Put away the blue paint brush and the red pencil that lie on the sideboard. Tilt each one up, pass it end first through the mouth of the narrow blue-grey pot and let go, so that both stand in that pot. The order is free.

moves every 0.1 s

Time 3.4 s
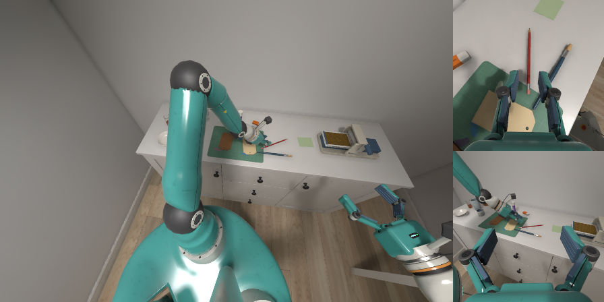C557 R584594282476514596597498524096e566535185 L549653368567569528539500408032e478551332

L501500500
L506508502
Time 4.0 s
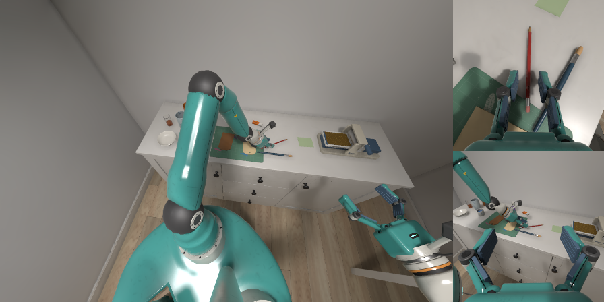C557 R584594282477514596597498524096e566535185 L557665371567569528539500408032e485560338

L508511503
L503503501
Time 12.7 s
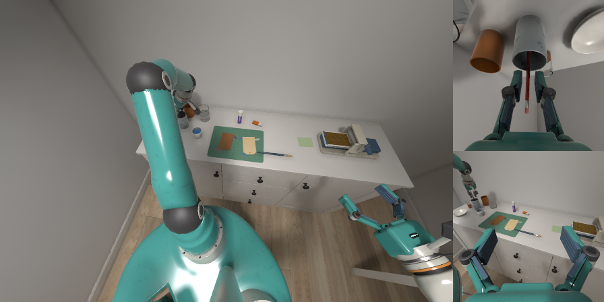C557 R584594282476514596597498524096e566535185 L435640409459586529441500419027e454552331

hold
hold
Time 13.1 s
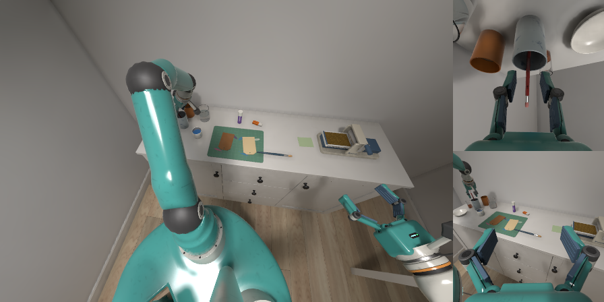C557 R584594282476514596597498524096e566535185 L435640409459586529441500419038e454551331

L507490495501500498500
L514483491502500496500
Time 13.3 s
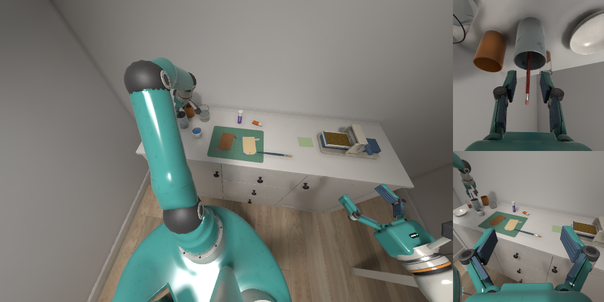C557 R584594282476514596597498524096e566535185 L437638408461587530441502419038e454550330

L523478486503501493500
L534477482505501489500
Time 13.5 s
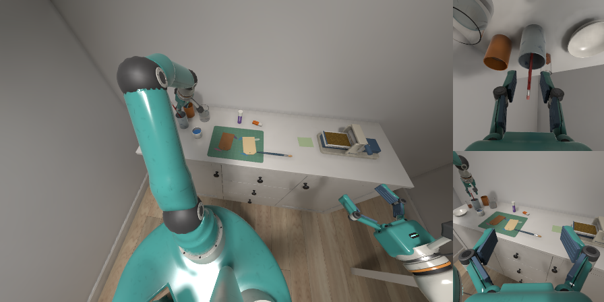C557 R584594282476514596597498524096e566535185 L443633405466588533441507420038e455546325

L540479481506501485500
L541484482506501483500
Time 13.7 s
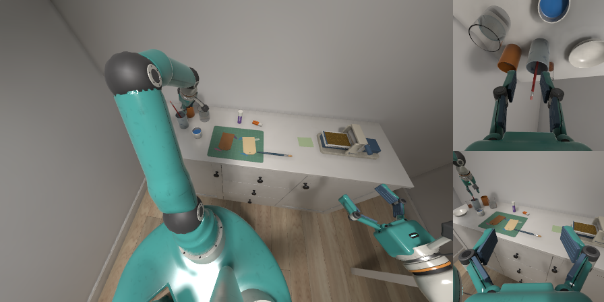C557 R584594282476514596597498524096e566535185 L452629401476590538442518421038e455541319

L542490483505501482500
L543494483504500481500
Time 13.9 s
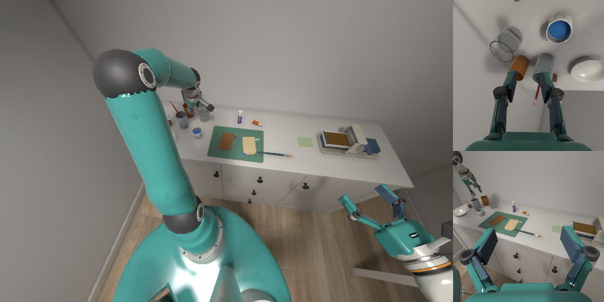C557 R584594282476514596597498524096e566535185 L461627397488590541445528422038e455538314

L544496482503500481500
L547498481501500481500
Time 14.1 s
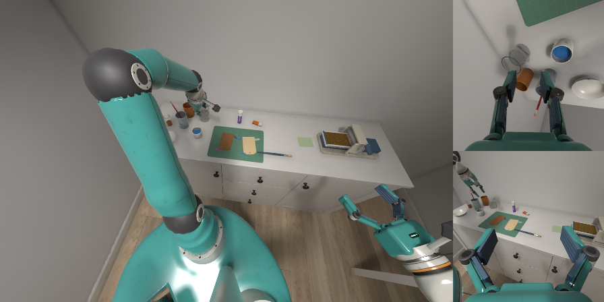C557 R584594282476514596597498524096e566535185 L470627393501590543449537422038e454536310

L549501480499499480500
L550503480498499480500
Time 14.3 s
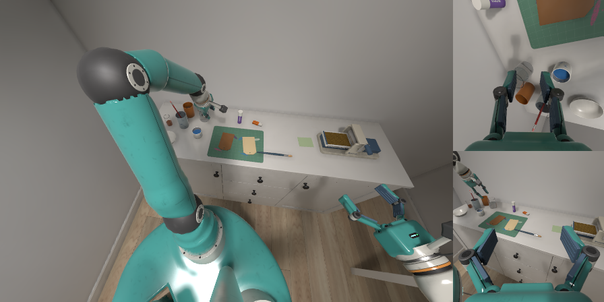C557 R584594282476514596597498524096e566535185 L478627390510590542454542422038e454535308

L551505479496499482500
L551506478494498483500
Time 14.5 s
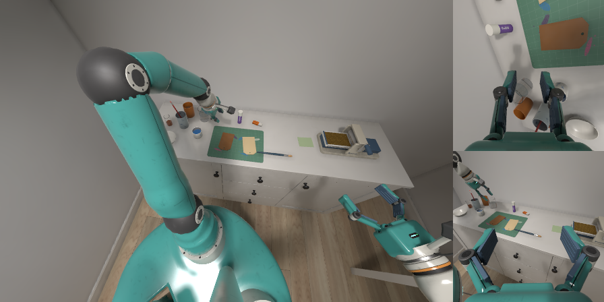C557 R584594282476514596597498524096e566535185 L492628384524589540462546420038e455535307

L552507477492498483500
L551509477490498484500
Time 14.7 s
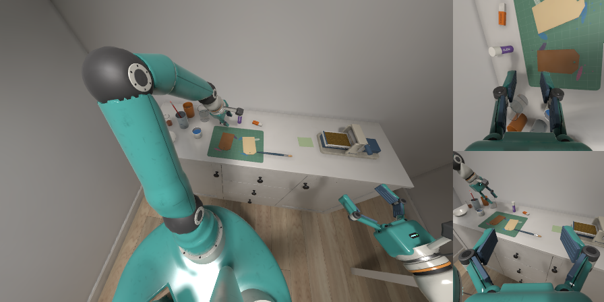C557 R584594282477514596597498524096e566535185 L503630379534588535469545416038e456535308

L551511477488499486500
L551512478487499487500
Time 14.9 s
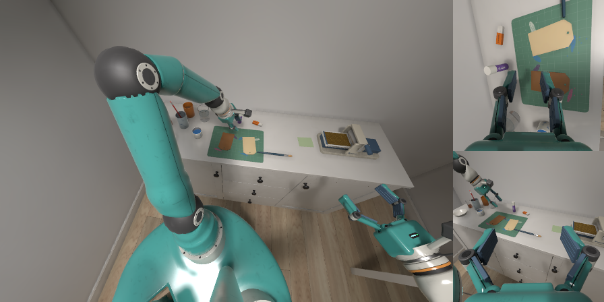C557 R584594282477514596597498524096e566535185 L513633374542587527474540412038e458536311

L550514479485498488500
L548517479484498489500
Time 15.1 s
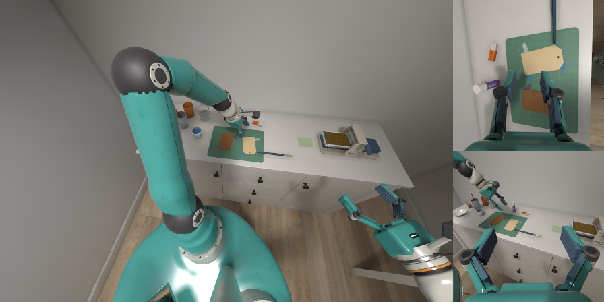C557 R584594282477514596597498524096e566535185 L524636370548586519479532408038e461538315

L546521480484498490500
L543524481483499491500
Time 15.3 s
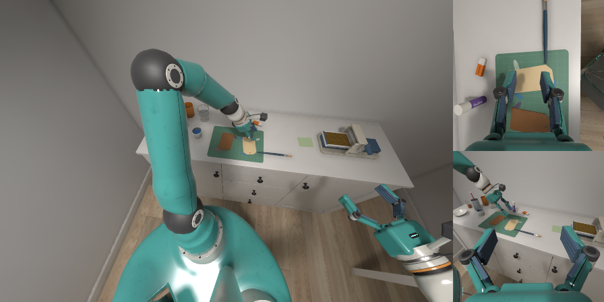C557 R584594282477514596597498524096e566535185 L533641366553584509482522404038e466541320

L539526483483499492500
L536526485484498493500
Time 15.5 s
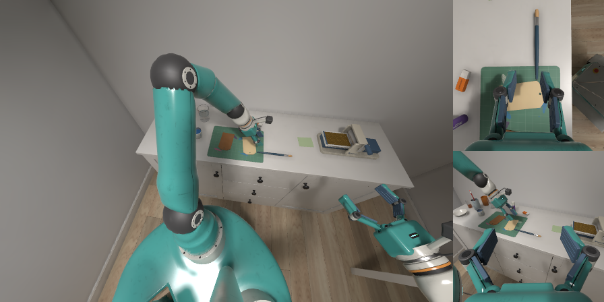C557 R584594282477514596597498524096e566535185 L541647362558582500484511402038e471545326

L528523488487498494500
L519516492491499496500
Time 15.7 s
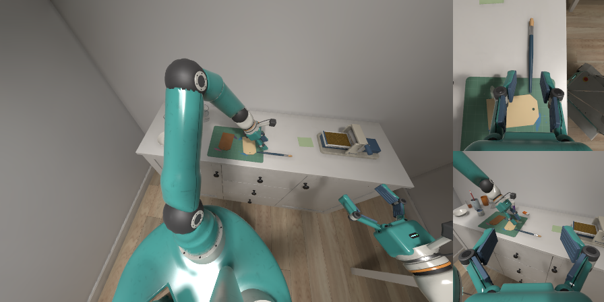C557 R584594282477514596597498524096e566535185 L547652360561579493485503401038e476550331

L510508496495500498500
L503502498
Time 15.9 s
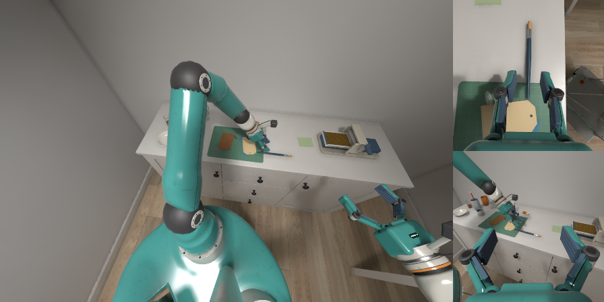C557 R584594282477514596597498524096e566535185 L548653359561578491485500401038e478552333

L500500499
hold
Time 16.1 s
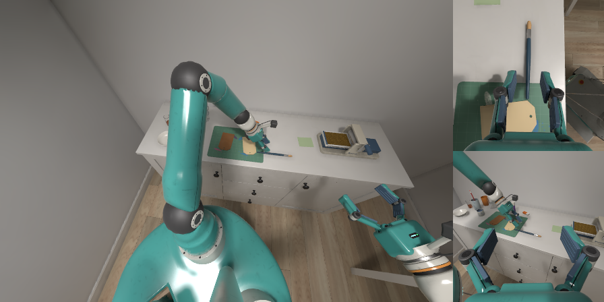C557 R584594282476514596597498524096e566535185 L548653359561578491485500401038e478552333

hold
L506508499
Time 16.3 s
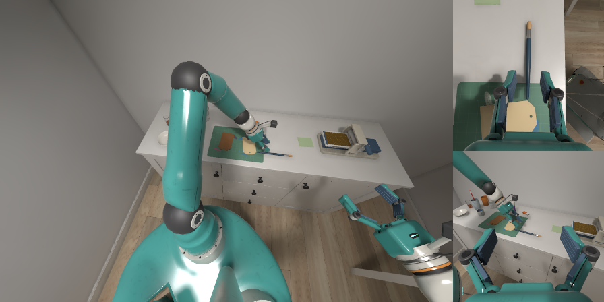C557 R584594282476514596597498524096e566535185 L549653359561578491485500401038e478552333

L512519498
L516527497
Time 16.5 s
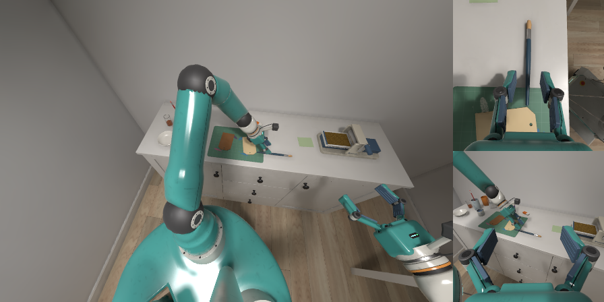C557 R584594282477514596597498524096e566535185 L552659358561578491485500401038e480555335

L517527498
L513520498
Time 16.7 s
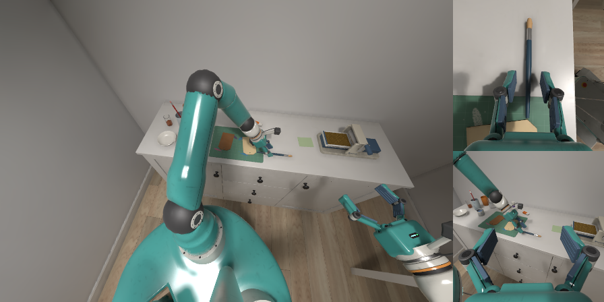C557 R584594282477514596597498524096e566535185 L555665358561578490485500401038e484560338

L507511498
L502503499
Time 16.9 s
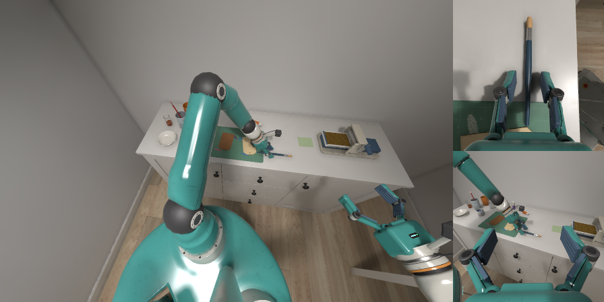C557 R584594282477514596597498524096e566535185 L557667358561578491485500401038e486562339

hold
hold
L500500500500500500462
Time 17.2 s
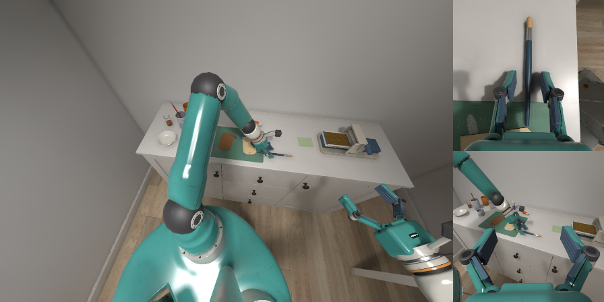C557 R584594282476514596597498524096e566535185 L557667358561578491485500401038e487562339

L500501500
hold
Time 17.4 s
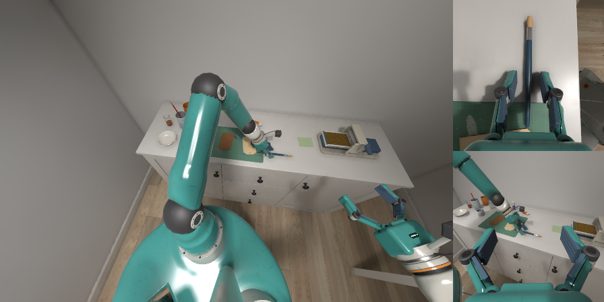C557 R584594282476514596597498524096e566535185 L557667358561578491485500401033e487562340

hold
hold
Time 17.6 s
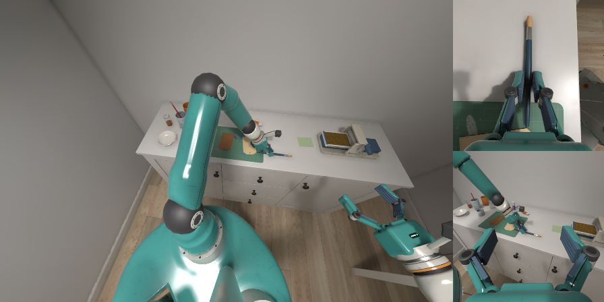C557 R584594282476514596597498524096e566535185 L557667358561578491485500401010e487562340

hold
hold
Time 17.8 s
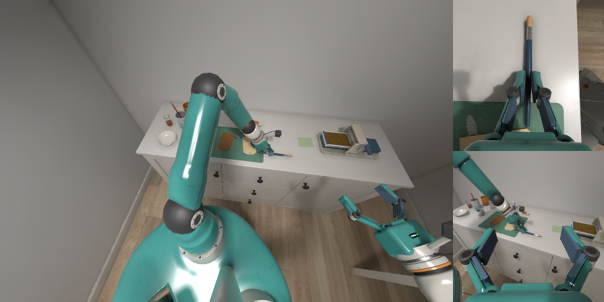C557 R584594282476514596597498524096e566535185 L557667358561578491485500401010e487562340

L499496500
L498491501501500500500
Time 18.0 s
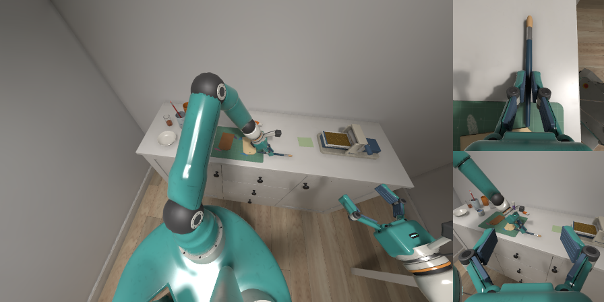C557 R584594282476514596597498524096e566535185 L556667358561578491485500401009e486562339

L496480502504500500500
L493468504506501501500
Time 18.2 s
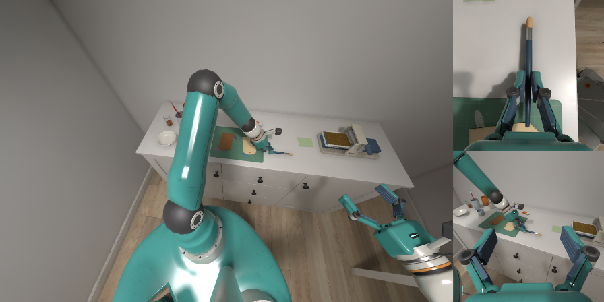C557 R584594282476514596597498524096e566535185 L555662358561579494485504401010e485559338

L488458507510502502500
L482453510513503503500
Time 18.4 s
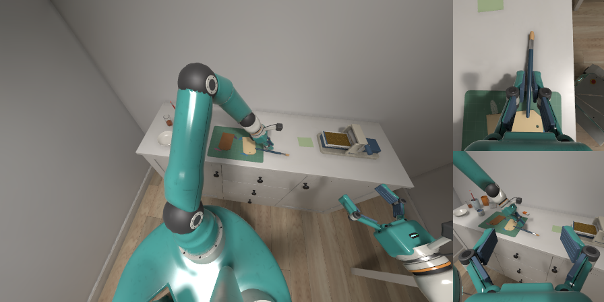C557 R584594282476514596597498524096e566535185 L553652360560580499483512402010e481553333

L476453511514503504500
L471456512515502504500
